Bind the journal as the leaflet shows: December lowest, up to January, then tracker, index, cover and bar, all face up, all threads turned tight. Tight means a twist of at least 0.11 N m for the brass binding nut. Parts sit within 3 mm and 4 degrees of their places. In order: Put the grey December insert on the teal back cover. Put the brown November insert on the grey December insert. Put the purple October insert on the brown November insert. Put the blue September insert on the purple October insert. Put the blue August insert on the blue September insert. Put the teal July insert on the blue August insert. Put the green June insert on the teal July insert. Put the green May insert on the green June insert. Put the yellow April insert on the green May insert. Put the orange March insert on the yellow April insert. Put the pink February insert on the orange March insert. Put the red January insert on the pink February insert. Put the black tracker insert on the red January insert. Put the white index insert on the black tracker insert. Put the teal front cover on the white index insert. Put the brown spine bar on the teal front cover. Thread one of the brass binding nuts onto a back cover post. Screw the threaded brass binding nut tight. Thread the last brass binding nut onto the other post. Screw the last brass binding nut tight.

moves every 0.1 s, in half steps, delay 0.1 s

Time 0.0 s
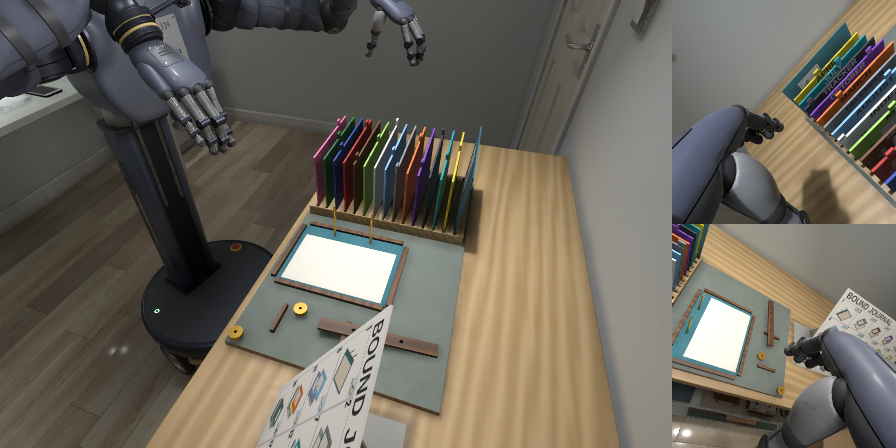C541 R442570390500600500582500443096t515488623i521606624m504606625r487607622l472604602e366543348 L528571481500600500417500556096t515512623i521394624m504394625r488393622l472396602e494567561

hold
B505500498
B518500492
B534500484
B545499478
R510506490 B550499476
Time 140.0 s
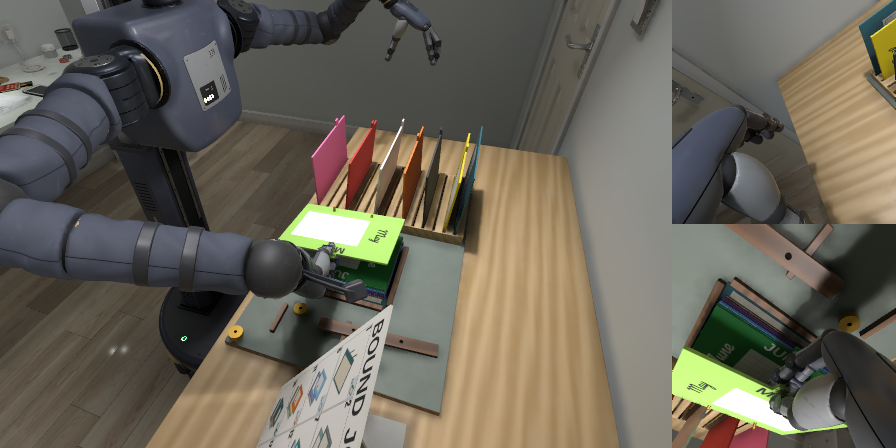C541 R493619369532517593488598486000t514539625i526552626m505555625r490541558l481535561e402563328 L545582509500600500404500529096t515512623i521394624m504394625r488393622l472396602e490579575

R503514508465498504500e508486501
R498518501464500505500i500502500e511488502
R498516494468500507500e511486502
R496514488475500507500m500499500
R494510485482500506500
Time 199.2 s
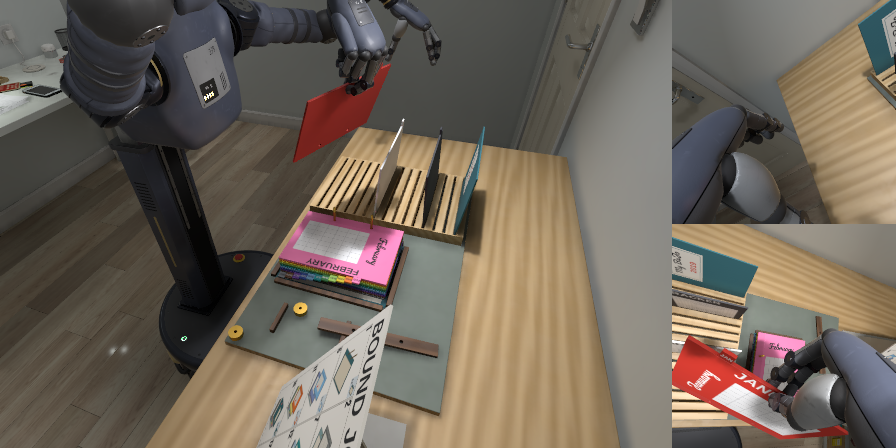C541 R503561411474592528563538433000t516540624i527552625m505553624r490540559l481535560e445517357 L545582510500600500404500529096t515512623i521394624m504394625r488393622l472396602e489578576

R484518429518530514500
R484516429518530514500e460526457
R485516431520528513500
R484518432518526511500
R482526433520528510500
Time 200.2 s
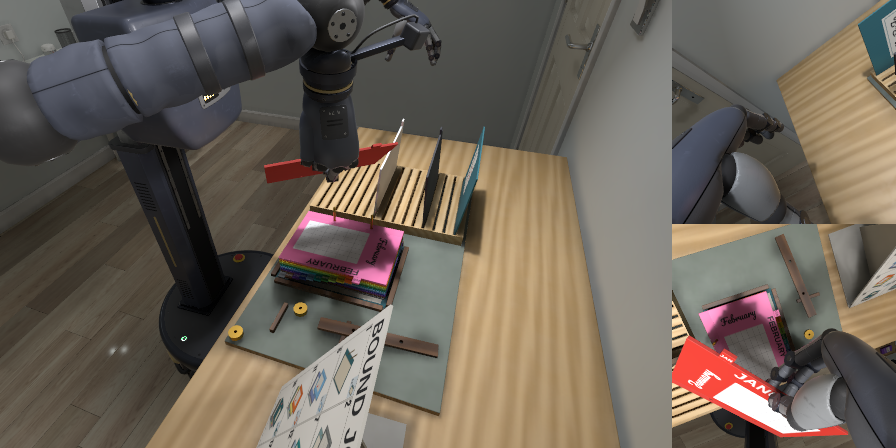C541 R494576375484567572514574434000t516540624i527552625m505553624r490540559l481535560e423537335 L545582510500600500404500529096t515512623i521394624m504394625r488393622l472396602e489578576

R481542439522528503500e449540479
R483542445522528503500e452536484
R489542463523528500500
R493542480522528499500
R494542492523528497500
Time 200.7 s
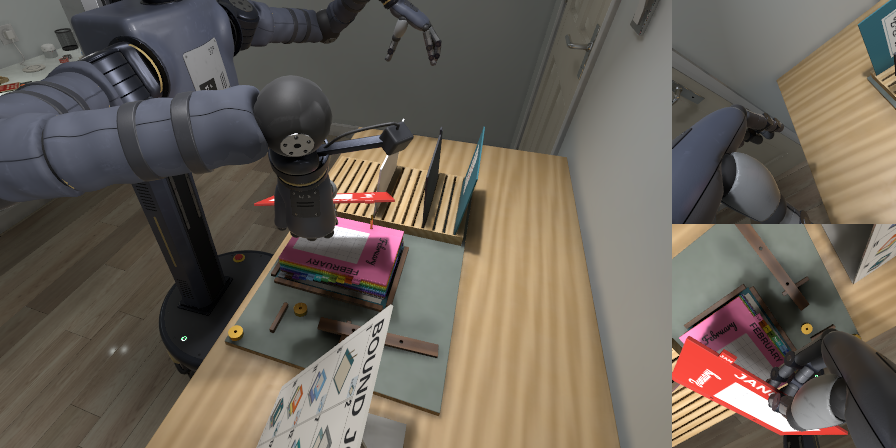C541 R491588362504550587497587450000t516540624i527552625m505553624r490540559l481535560e409547330 L545582510500600500404500529096t515512623i521394624m504394625r488393622l472396602e489578576

R493544498523530497500
R494546499524528495500
R494550499525526493500
R497556500525520493500
R497556500525512493500
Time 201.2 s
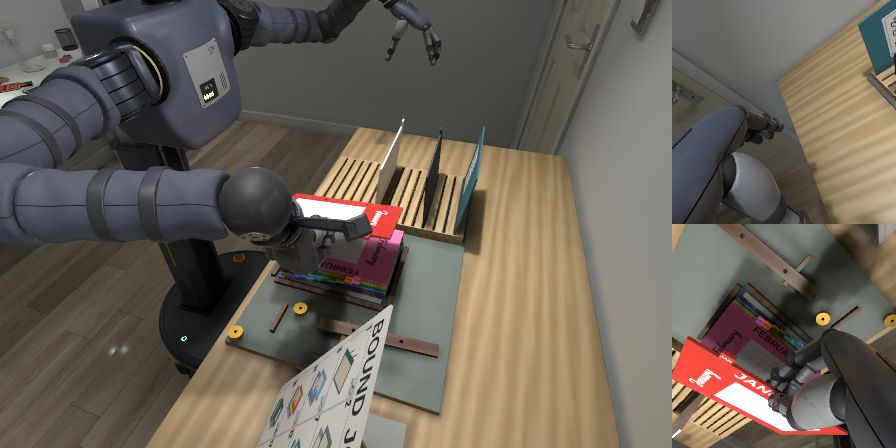C541 R490600362529529591491596473000t516540624i527552625m505553624r490540559l481535560e399556328 L545582510500600500404500529096t515512623i521394624m504394625r488393622l472396602e489578576

R499546498522506493500
R499532498515502494500
R500516500
hold
R498500501500500500500
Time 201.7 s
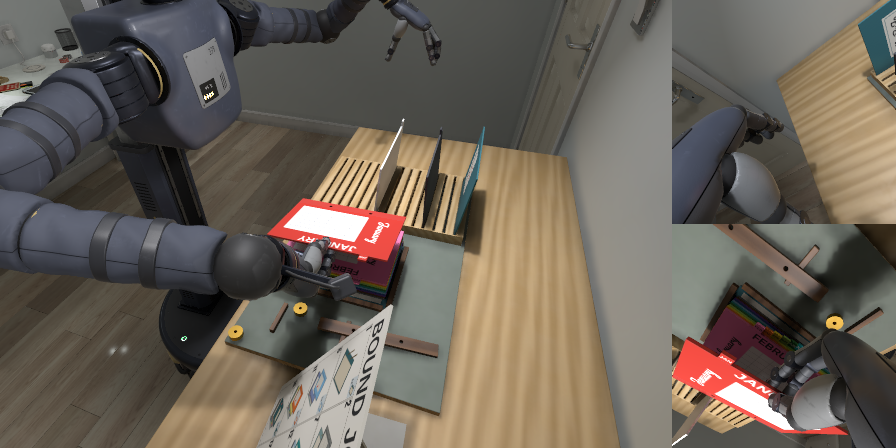C541 R490608362533514593495599487000t516540624i527552625m505553624r490540559l481535560e396560328 L545582510500600500404500529096t515512623i521394624m504394625r488393622l472396602e489578576

hold
R500500503
R502506509503500500500
R502512516505498504500
R504516522505498504500
R505518526507498502500
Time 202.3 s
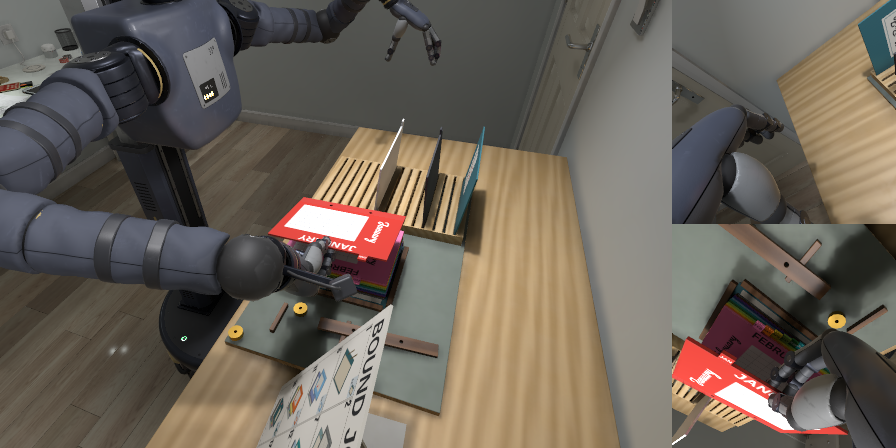C541 R491610364533513594494599488000t516540624i527552625m505553624r490540559l481535560e397560328 L545582510500600500404500529096t515512623i521394624m504394625r488393622l472396602e489578576

R505518524506500501500
R506516518504500499500
R503516510
R501518504
R500518500e506498498
